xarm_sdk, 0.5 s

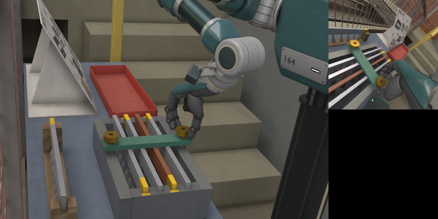R 418 -34 123, 0 1 -100, 9 -100 -1, 35, tips 16 22 125, 24 72 125, 6 72 126, -10 40 64, -21 40 58. Base. Camera 968 573 549, -57 -70 -43, -80 59 10
arm.set_servo_cartesian([418.5, -33.9, 122.7, -179.6, -0.3, 5.3])
arm.set_gripper_position(309)
arm.move_thumb(15.5, 21.8, 124.5)
arm.move_index(23.6, 71.5, 124.9)
arm.move_middle(5.9, 71.8, 125.6)
arm.move_ring(-9.8, 40.0, 64.2)
arm.move_little(-21.3, 39.5, 57.6)
base.move(0.0, 0.0, 0.0)

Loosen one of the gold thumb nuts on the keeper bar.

arm.set_servo_cartesian([418.6, -32.2, 122.6, -179.4, 0.2, -63.2])
arm.set_gripper_position(310)
arm.move_thumb(15.8, 21.7, 124.5)
arm.move_middle(5.9, 71.9, 125.6)
arm.move_ring(-9.9, 39.9, 65.8)
arm.move_little(-21.1, 39.5, 59.2)
base.move(-0.2, -0.1, 0.0)
